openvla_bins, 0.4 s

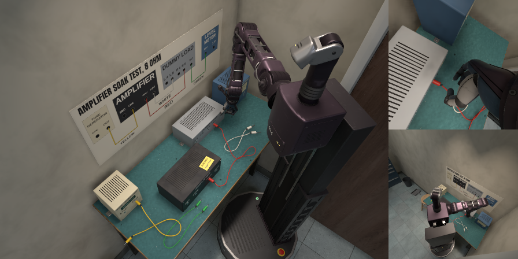R 158 -83 1462, -50 72 48, 61 -10 78, 13, tips 14 22 91, 14 57 92, 5 37 62, -8 34 55, -18 33 50. Base. Camera 1234, -2 -63 -78

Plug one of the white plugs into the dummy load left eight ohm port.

128 128 128 128 128 128 38 128 128 128 128 128 128 128 128 128 128 128 128 128 128 128 175 145 85
